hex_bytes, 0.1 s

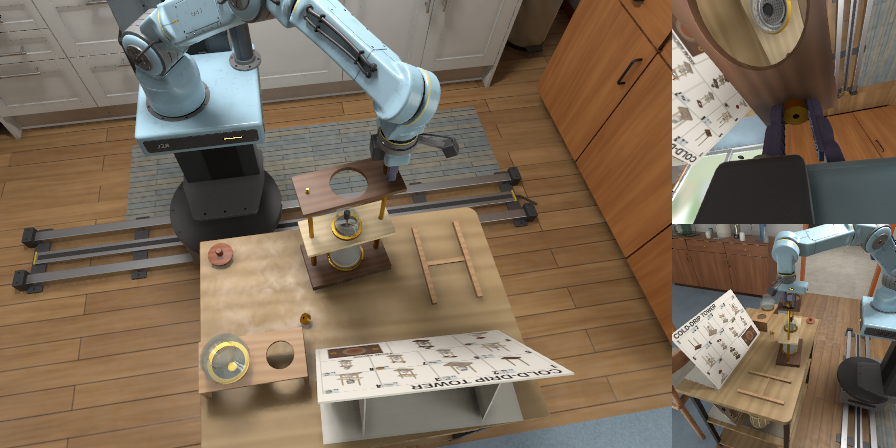R 105 677 500, 0 100 1, -11 -1 99, 23. Base. Camera 1742, 0 87 50, 100 0 0

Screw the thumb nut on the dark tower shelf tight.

800800800800800800771800800800
